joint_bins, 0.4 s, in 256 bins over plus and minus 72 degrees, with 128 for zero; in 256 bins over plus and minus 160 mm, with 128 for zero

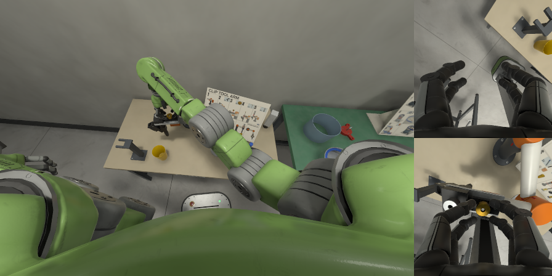R joints -37 39 56 2 41 -119 155, 542 154 1076, 0 0 -100, 23 -97 0, 23, tips 18 -20 147, 18 19 147, -18 19 146, -18 -20 146. L joints 66 -1 84 36 105 165 155, 266 616 1119, 0 0 -100, 44 -90 0, 65, tips 18 40 146, 18 -40 146, -18 -40 146, -18 40 146. Torso joints 824. Base. Camera 96 -2 1651, 45 -4 -89, -9 -100 0

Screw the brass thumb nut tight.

128 126 124 140 133 121 55 47 128 128 128 128 128 128 128 128 128 128 128 128 128 128 128 128 128 128 128 132 128 128 128 128 128 128 128 128 128 128 128 128 128 128 128 128
